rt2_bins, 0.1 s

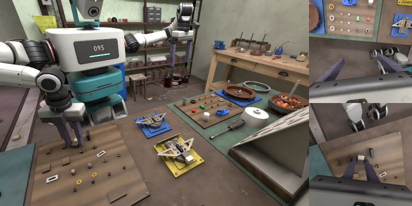R 341 -236 20, 0 0 -100, 61 79 0, 35. L 315 401 219, 0 0 -100, 0 -100 0, 128. Base. Camera 832 -282 444, -62 59 -52, 68 74 2

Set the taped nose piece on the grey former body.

0 128 128 128 128 128 128 255 128 128 128 128 128 128 0 128 128 128
